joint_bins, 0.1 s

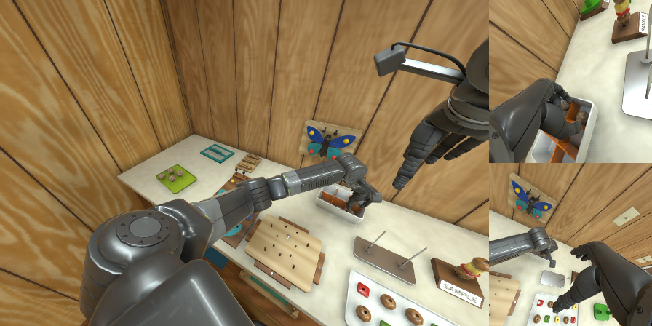R joints 119 13 -81 95 -98 97 -99, 436 30 391, 0 0 -100, 100 0 0, 96, tips 15 -12 123, 21 106 124, 4 106 125, -13 107 122, -28 104 102. L joints 60 14 -48 66 47 -67 1, 628 59 72, 0 1 -100, -83 56 0, 26, tips 15 -18 124, 15 -75 125, 7 -43 67, -10 -41 59, -22 -40 54. Torso joints 341. Base. Head 47 38. Camera 59 64 586, 53 58 -62, 73 -68 -1

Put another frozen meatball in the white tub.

128 128 128 128 128 128 128 255 128 128 128 128 128 128 128 128 128 128 128 128 128 128 128 124 139 130 145 126 122 140 66 128 127 128 128 129 128 128 127 129 128 128 128 127 128 127 128 128 128 128 128 128
